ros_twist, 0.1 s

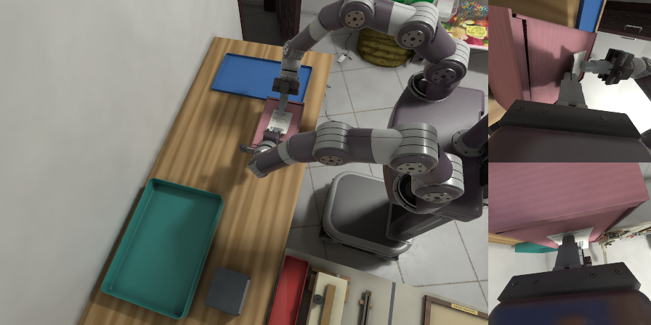R 520 -46 117, -1 77 -64, -100 -2 0, 0. L 511 40 119, 0 -86 -50, 1 -50 86, 0. Base. Camera 357 572 1056, 22 -37 -90, -94 -32 -11

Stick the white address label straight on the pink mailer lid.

right_twist: {linear: {x: 0.003, y: 0.001, z: -0.002}, angular: {x: 0.00, y: 0.00, z: 0.00}}
right_gripper: {position: 0.000}
left_twist: {linear: {x: 0.000, y: 0.000, z: 0.000}, angular: {x: 0.00, y: 0.00, z: 0.00}}
left_gripper: {position: 0.010}
cmd_vel: {linear: {x: 0.000, y: 0.000}, angular: {z: 0.00}}
